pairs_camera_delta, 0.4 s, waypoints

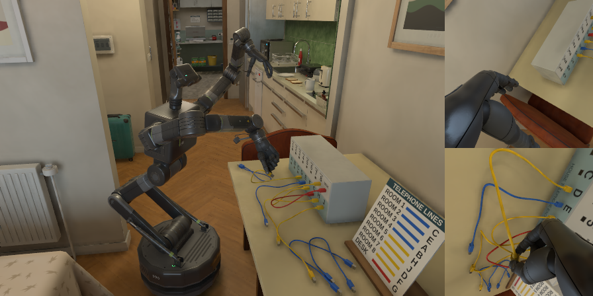R 194 104 1262, 7 79 -61, 58 47 67, 0, tips 15 36 124, 16 57 125, 7 45 63, -10 43 56, -22 42 51. L 193 -388 1598, 2 92 40, -91 -15 38, 96, tips 15 12 123, 21 -106 124, 4 -106 125, -13 -107 122, -28 -104 102. Base. Camera 1557, -2 -92 -40

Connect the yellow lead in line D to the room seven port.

R: position x=+34 y=+3 z=-4 rotation rx=-12.0 ry=-24.5 rz=+1.1 thumb thumb_x=+3 thumb_y=+27 thumb_z=-13 index index_x=+5 index_y=-27 index_z=-13 middle middle_x=+0 middle_y=+0 middle_z=+0 ring ring_x=+0 ring_y=-1 ring_z=+0 little little_x=+1 little_y=-1 little_z=+1 | L: position x=+0 y=+0 z=+0 rotation rx=+0.0 ry=+0.0 rz=-0.1 | base forward=+0 left=+0 turn_left=+0.0
